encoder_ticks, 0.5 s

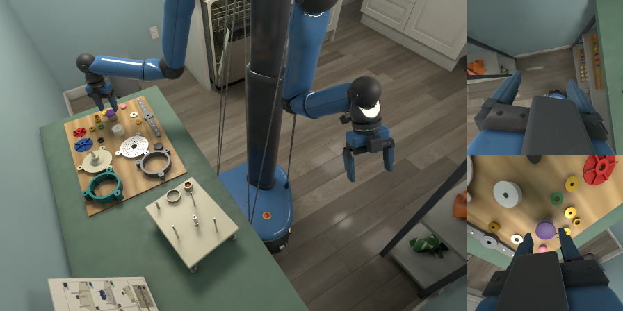R joints 58 8 94 0 -102 -83, 297 -561 76, 0 0 -100, 43 -90 0, 53. L joints 58 -9 145 0 -109 -18, 254 497 267, 24 40 -88, 66 -73 -15, 94. Torso joints 839. Base. Camera 838 447 930, -52 -35 -78, -52 86 -4
2708,2144,3113,2049,889,1099,53,2709,1948,3702,2046,811,1842,94,839,0,0,2048

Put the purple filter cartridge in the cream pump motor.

2703,2144,3061,2049,940,1103,53,2710,1948,3703,2046,811,1842,94,839,0,0,2048
